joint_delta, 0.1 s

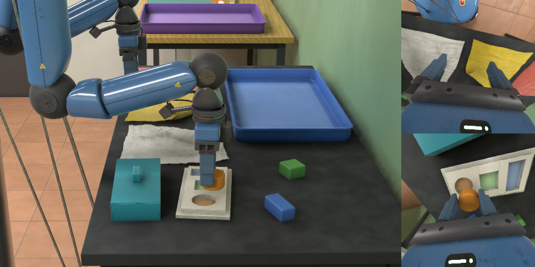R joints 16 -6 114 0 -108 -1, 381 -303 77, 0 0 -100, 27 96 0, 48. L joints -4 -24 140 0 -113 -5, 276 202 139, 4 0 -100, 16 99 0, 94. Torso joints 741. Base. Camera 118 -1513 673, 19 91 -38, 98 -20 1

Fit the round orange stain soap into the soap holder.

R516485483495532472490 L500501499500500500500 B500500500
